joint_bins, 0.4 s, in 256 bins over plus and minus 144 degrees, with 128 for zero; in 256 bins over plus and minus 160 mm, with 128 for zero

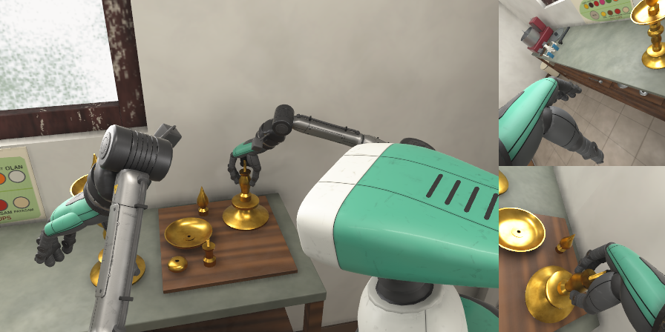R joints 132 93 -100 107 79 -72 24, 526 -465 920, -1 0 -100, 99 -16 -1, 28, tips 15 26 124, 24 69 125, 6 70 125, -10 41 62, -21 39 56. L joints 121 35 -52 98 73 -116 53, 520 133 1138, 0 0 -100, -100 0 0, 96, tips 15 12 123, 21 -106 124, 4 -106 125, -13 -107 122, -28 -104 102. Torso joints 126. Base. Camera 143 514 1568, 31 -81 -50, -94 -35 -1

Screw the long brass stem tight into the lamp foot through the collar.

127 117 125 127 115 107 174 36 128 126 129 128 129 129 128 130 128 129 128 127 127 128 127 126 128 128 129 127 128 128 255 128 128 128 128 128 128 128 128 128 128 128 128 128 128 128 132 128 128 128
